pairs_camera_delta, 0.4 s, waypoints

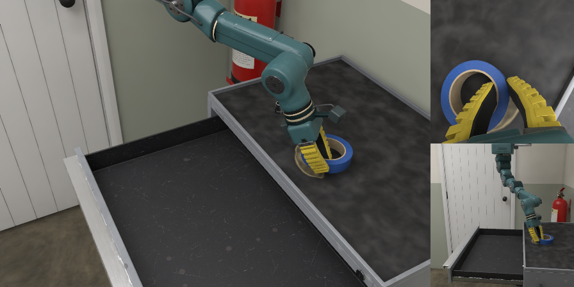R 238 46 1024, 45 78 44, -33 60 -73, 14. Base. Camera 812, 0 -77 -64

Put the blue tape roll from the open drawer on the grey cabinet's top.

position x=-1 y=+0 z=-1 rotation rx=+0.0 ry=-0.3 rz=+0.4 grip=+30
